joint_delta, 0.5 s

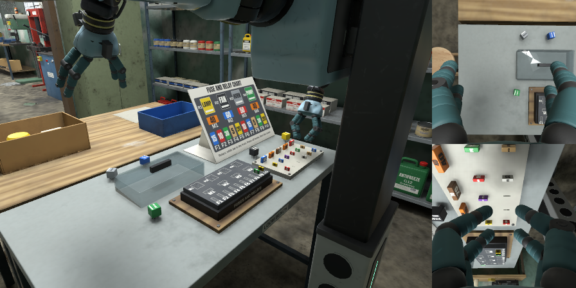R joints 40 102 -100 121 -81 29 0, 198 -354 111, -1 38 -93, -100 0 1, 27, tips 18 -22 131, 19 22 131, -19 21 131, -19 -21 131. L joints 113 86 -110 136 -108 74 -37, 436 294 368, 45 0 -89, 0 -100 0, 112, tips 19 66 131, 19 -66 131, -19 -66 131, -19 66 131. Torso joints 861. Base. Camera -220 600 491, 62 -69 -38, -74 -67 0

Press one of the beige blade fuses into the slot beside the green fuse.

R502426434342685461279499t500500500i500500500m500500500r500500500 L500501500501499500500500 B500500500
